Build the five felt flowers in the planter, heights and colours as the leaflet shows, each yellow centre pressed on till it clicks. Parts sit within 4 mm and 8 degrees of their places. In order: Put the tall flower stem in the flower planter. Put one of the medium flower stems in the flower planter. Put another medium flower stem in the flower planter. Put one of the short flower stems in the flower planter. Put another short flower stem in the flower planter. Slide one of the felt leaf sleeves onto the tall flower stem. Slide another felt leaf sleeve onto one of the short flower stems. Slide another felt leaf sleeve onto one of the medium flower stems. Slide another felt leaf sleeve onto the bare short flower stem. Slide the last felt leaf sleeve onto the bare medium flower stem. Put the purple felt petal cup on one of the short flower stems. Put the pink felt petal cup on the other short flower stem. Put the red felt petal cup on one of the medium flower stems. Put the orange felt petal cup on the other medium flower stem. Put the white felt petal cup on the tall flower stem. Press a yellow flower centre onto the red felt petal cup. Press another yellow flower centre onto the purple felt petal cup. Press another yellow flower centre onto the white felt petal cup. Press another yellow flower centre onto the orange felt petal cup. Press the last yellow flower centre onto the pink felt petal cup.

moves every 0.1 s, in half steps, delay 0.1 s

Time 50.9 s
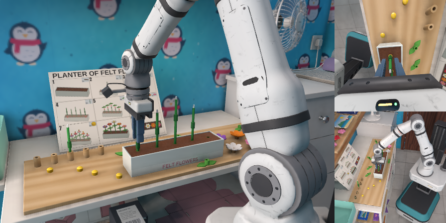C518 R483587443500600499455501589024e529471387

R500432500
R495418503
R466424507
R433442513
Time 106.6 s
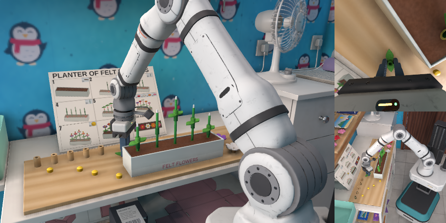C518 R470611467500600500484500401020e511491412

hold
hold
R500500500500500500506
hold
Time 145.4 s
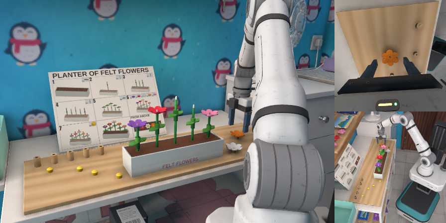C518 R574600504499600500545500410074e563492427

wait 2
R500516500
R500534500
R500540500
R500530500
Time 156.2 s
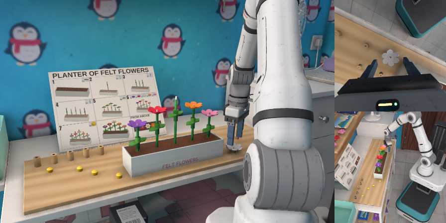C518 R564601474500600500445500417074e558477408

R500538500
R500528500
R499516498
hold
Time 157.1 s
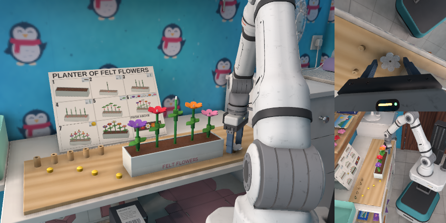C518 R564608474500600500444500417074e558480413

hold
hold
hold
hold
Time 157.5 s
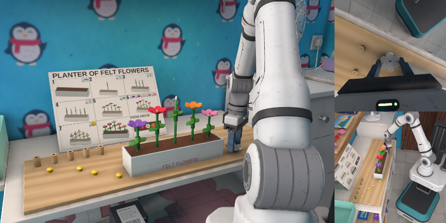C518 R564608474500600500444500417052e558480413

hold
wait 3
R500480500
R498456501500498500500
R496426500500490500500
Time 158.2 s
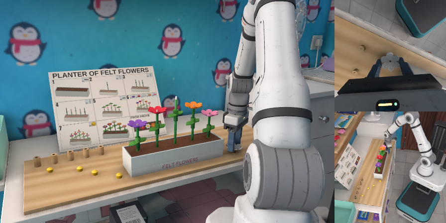C518 R564607474500600500444500417050e558480412

R495410498500482500500
R490404498500472500500
R487408495500464500500
R480412494500460500500
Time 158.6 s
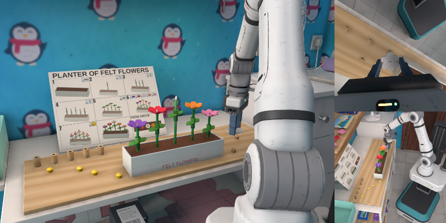C518 R563590474500600500454500411050e557473401

R474414492500460500500
R466418489500462500500
R458422486500462500500
R448430483498460501500
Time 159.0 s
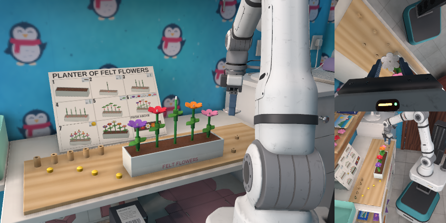C518 R558572472500600501481501402050e554469391

R441438481498460501500
R433448479500462500500
R426456475500462500500
R421464473500460500500
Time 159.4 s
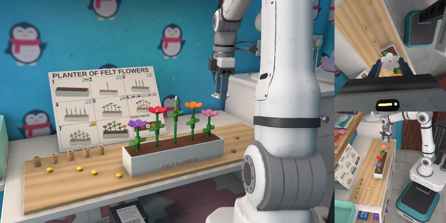C518 R546559468500600500509500400050e552466382

R419470474498462501500
R417472473498464501500
R419476474500468500500
R433486479500478500500
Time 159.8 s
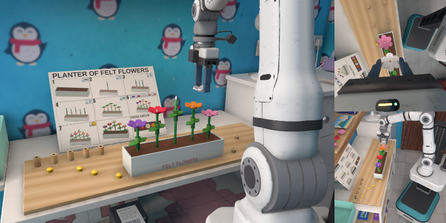C518 R530552463500600500536500407050e549465377

R450496483
R473500490
hold
R500500500
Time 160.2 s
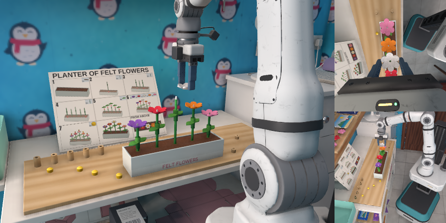C518 R519550459501600500545500411050e547465375

hold
hold
hold
R482502495500498500500
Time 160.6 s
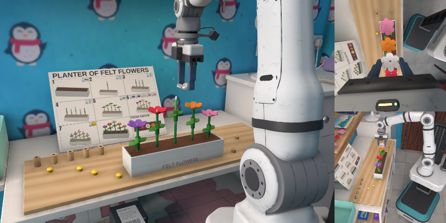C518 R519550459500600500544500410050e547465375

R466508489
R461516487
R469522490
R484518494
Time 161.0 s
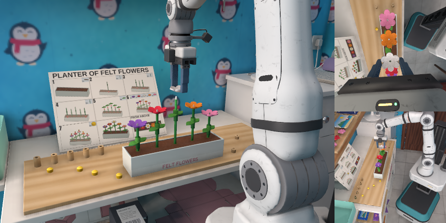C518 R513553457501600500545500411050e546465376

R493514499
R500510500
R500512500
R500514500
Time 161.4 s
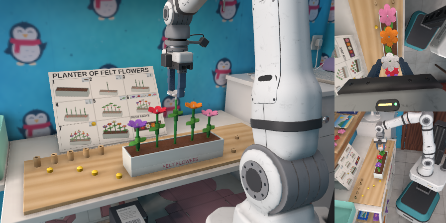C518 R511555457500600500545500411050e545465377

R500516500
hold
R500504500
hold
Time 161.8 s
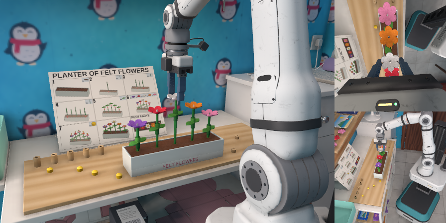C518 R511558457500600500545500411050e545466378

hold
R500500500500498500516
hold
hold
hold
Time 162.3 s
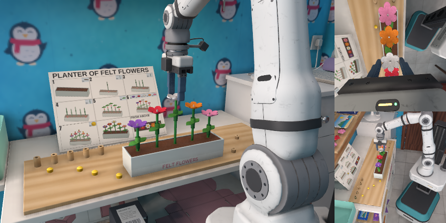C518 R511558457500600500546500411056e544466378

hold
hold
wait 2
R499482498500500500468
R493466494
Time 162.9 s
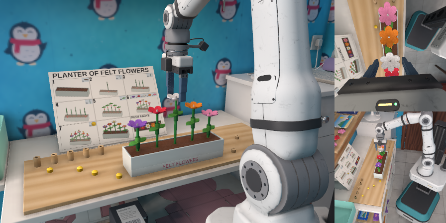C518 R511558457500600500546500411066e544466378

R467472476
R439494455502498499500
R422518442501492497500
R418534439502490495500
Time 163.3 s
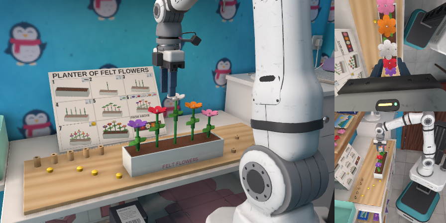C518 R503554451501600501547500412036e544465374

R418544439502490495500
R418550439502490495500
R420554442503488496500
R422558446503488496500
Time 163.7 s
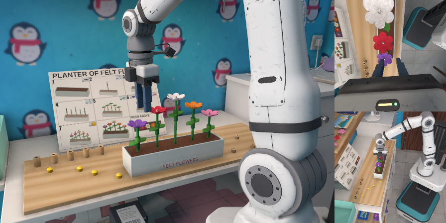C518 R487563439505600503554499416034e539465374

R427566448503488496500
R435576455503488496500
R448588469505490496500
R463598482505490496500
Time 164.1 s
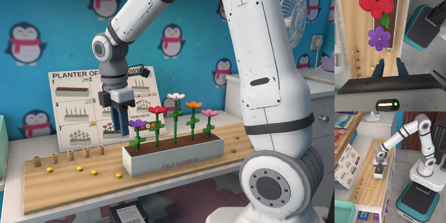C518 R472578429508599506561500420034e529468376

R485602500503490496500
R502598514501492497500
R512578521502494499500
R511554515
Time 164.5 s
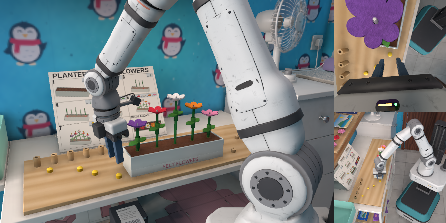C518 R470598430511599508565499424034e517474384

R508526507
hold
hold
hold
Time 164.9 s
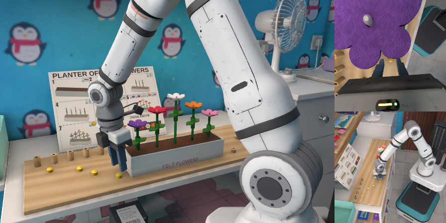C518 R471603431510599509566500425034e513477387

hold
R500516500
R500532500
R500536500
R500528500
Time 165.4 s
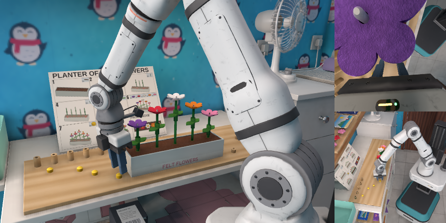C518 R471606431510599509566500425034e512478388

R502514499
hold
hold
R500500500500500500466
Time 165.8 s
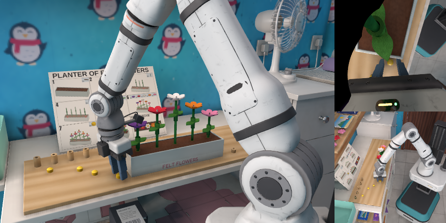C518 R471610431510599509566500425034e510479390

hold
hold
hold
hold
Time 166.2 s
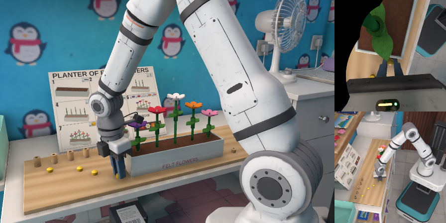C518 R471610431510599509566500425017e510479390

hold
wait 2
R500480500
R499456498
R495428494500504500500
